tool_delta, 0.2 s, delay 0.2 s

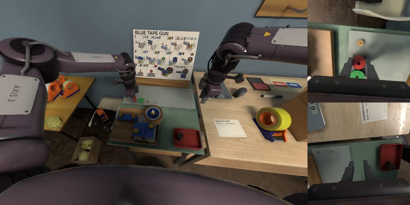R 248 405 330, 1 100 0, -10 0 -100, 25. L -139 548 447, 0 100 0, 10 0 100, 32. Base. Head 6 53. Camera 1438, 0 80 60, 100 0 0

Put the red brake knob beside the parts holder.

R500500500 L500500500500500500510 B500500500 E501500
